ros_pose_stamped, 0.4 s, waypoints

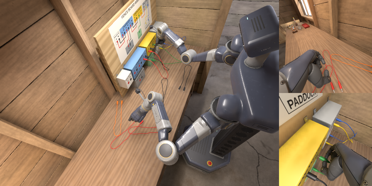R 685 -437 186, 34 30 -89, 5 -95 -30, 2, tips 19 34 107, 19 57 108, 7 45 62, -10 43 56, -22 42 51. L 555 279 179, 42 -13 -90, -29 -96 0, 11, tips 17 -29 107, 17 -65 108, 6 -43 74, -10 -41 66, -22 -39 59. Base. Camera 203 593 1047, 37 -46 -81, -89 -43 -16
right_pose: {position: {x: 0.6851, y: -0.4365, z: 0.1861}, orientation: {x: -0.973, y: 0.004, z: -0.173, w: 0.154}}
right_gripper: {position: 0.0018}
right_thumb: {thumb_x: 0.0191, thumb_y: 0.0344, thumb_z: 0.1065}
right_index: {index_x: 0.0188, index_y: 0.0569, index_z: 0.1080}
right_middle: {middle_x: 0.0065, middle_y: 0.0455, middle_z: 0.0623}
right_ring: {ring_x: -0.0104, ring_y: 0.0426, ring_z: 0.0559}
right_little: {little_x: -0.0222, little_y: 0.0420, little_z: 0.0508}
left_pose: {position: {x: 0.5546, y: 0.2792, z: 0.1792}, orientation: {x: 0.964, y: -0.143, z: 0.223, w: 0.034}}
left_gripper: {position: 0.0106}
left_thumb: {thumb_x: 0.0171, thumb_y: -0.0288, thumb_z: 0.1066}
left_index: {index_x: 0.0174, index_y: -0.0653, index_z: 0.1078}
left_middle: {middle_x: 0.0065, middle_y: -0.0435, middle_z: 0.0737}
left_ring: {ring_x: -0.0099, ring_y: -0.0407, ring_z: 0.0662}
left_little: {little_x: -0.0217, little_y: -0.0395, little_z: 0.0590}
base: {forward: 0.0000, left: 0.0000, turn_left: 0.000}

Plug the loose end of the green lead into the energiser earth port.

right_pose: {position: {x: 0.6892, y: -0.4371, z: 0.1864}, orientation: {x: -0.973, y: 0.004, z: -0.173, w: 0.154}}
right_gripper: {position: 0.0000}
right_thumb: {thumb_x: 0.0201, thumb_y: 0.0405, thumb_z: 0.1042}
right_index: {index_x: 0.0194, index_y: 0.0512, index_z: 0.1054}
right_middle: {middle_x: 0.0066, middle_y: 0.0455, middle_z: 0.0622}
right_ring: {ring_x: -0.0106, ring_y: 0.0428, ring_z: 0.0558}
right_little: {little_x: -0.0216, little_y: 0.0416, little_z: 0.0510}
left_pose: {position: {x: 0.5547, y: 0.2793, z: 0.1791}, orientation: {x: 0.964, y: -0.143, z: 0.223, w: 0.033}}
left_gripper: {position: 0.0100}
left_thumb: {thumb_x: 0.0175, thumb_y: -0.0289, thumb_z: 0.1066}
left_index: {index_x: 0.0174, index_y: -0.0658, index_z: 0.1077}
left_middle: {middle_x: 0.0065, middle_y: -0.0435, middle_z: 0.0731}
left_ring: {ring_x: -0.0099, ring_y: -0.0408, ring_z: 0.0663}
left_little: {little_x: -0.0214, little_y: -0.0395, little_z: 0.0582}
